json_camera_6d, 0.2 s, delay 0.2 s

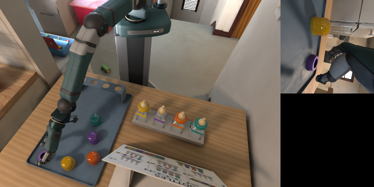R -427 258 739, -74 59 33, 28 72 -64, 66, tips 15 6 124, 22 87 125, 4 88 125. Base. Camera 812, 2 -60 -80
{"arm": {"position": [-0.427, 0.258, 0.739], "rotation": [0.611, 0.380, 0.694, 0.282, 0.715, -0.639], "gripper": 0.066, "thumb": [0.015, 0.006, 0.124], "index": [0.022, 0.087, 0.125], "middle": [0.004, 0.088, 0.125]}, "base": [0.000, 0.000, 0.000]}

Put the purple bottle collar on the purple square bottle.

{"arm": {"position": [-0.426, 0.280, 0.769], "rotation": [0.612, 0.379, 0.694, 0.282, 0.715, -0.640], "gripper": 0.054, "thumb": [0.015, 0.012, 0.124], "index": [0.022, 0.080, 0.125], "middle": [0.004, 0.082, 0.125]}, "base": [0.000, 0.000, 0.000]}
